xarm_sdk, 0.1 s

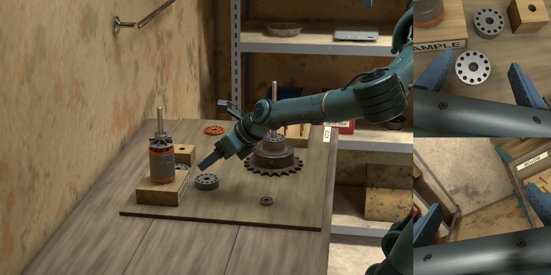R 290 -202 1194, 0 0 -100, 0 100 0, 110. L 506 424 903, 73 -7 -68, -9 -100 0, 74. Base. Camera -180 1789 1579, 42 -82 -38, -89 -45 -2
right.set_servo_cartesian([289.6, -201.7, 1194.3, -180.0, 0.0, -180.0])
right.set_gripper_position(850)
left.set_servo_cartesian([506.0, 423.6, 903.4, 179.8, -47.0, -4.9])
left.set_gripper_position(575)
base.move(0.0, 0.0, 0.0)

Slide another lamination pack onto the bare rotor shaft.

left.set_servo_cartesian([510.4, 429.9, 896.4, 179.8, -47.0, -1.4])
